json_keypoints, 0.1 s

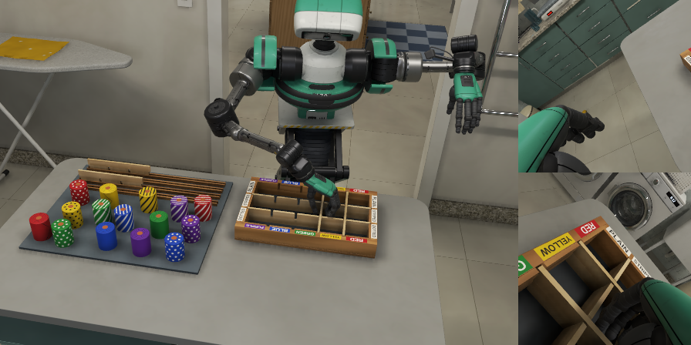R 578 -24 48, 11 1 -99, -3 100 1, 20, tips 15 30 124, 21 64 126, 4 64 125, -12 65 121, -28 67 109. L 443 363 293, 0 0 -100, -100 0 0, 96, tips 15 12 123, 21 -106 124, 4 -106 125, -13 -107 122, -28 -104 102. Base. Camera 1906 -221 1057, -83 0 -55, -1 100 2
{"right": {"points": [564.9, -25.0, 167.2, 578.3, -43.7, 47.7, 577.2, -4.0, 48.0], "thumb": [15.4, 29.7, 124.4], "index": [21.0, 64.3, 125.6], "middle": [4.3, 64.3, 124.8], "ring": [-12.3, 64.7, 121.2], "little": [-27.8, 66.7, 109.1]}, "left": {"points": [442.8, 362.8, 412.6, 384.7, 362.8, 292.7, 500.7, 362.8, 292.6], "thumb": [15.1, 12.0, 123.1], "index": [21.1, -105.7, 124.2], "middle": [4.0, -106.2, 125.3], "ring": [-12.5, -106.9, 121.6], "little": [-28.1, -104.4, 102.2]}, "base": [0.0, 0.0, 0.000]}

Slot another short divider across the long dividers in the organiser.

{"right": {"points": [565.1, -25.0, 171.8, 578.5, -43.4, 52.3, 577.4, -4.2, 52.6], "thumb": [15.4, 29.0, 124.4], "index": [21.0, 64.4, 125.5], "middle": [4.3, 63.8, 124.8], "ring": [-12.2, 64.8, 121.2], "little": [-27.8, 66.9, 109.1]}, "left": {"points": [442.7, 362.7, 412.7, 384.6, 362.7, 292.7, 500.6, 362.7, 292.6]}, "base": [0.0, 0.1, 0.000]}
